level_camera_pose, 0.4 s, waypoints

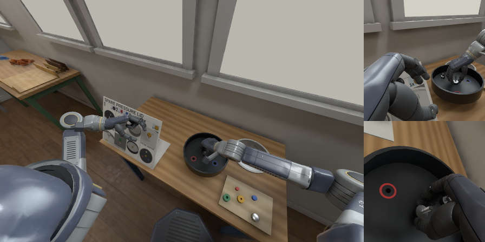R 131 620 317, 0 100 0, -45 0 89, 17, tips 15 31 124, 25 63 126, 5 63 126, -10 41 57, -22 41 52. L -190 436 318, 68 68 -26, -63 38 -67, 45, tips 15 -17 124, 24 -77 125, 6 -77 125, -10 -40 66, -22 -39 60. Base. Camera 1557, 0 74 67, 100 0 0
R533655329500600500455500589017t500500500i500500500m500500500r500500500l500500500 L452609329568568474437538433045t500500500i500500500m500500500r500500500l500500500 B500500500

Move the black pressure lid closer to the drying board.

R533656329500600500454500589002t502516495i498490497m500493497r499501499 L452609329568568475437538432045
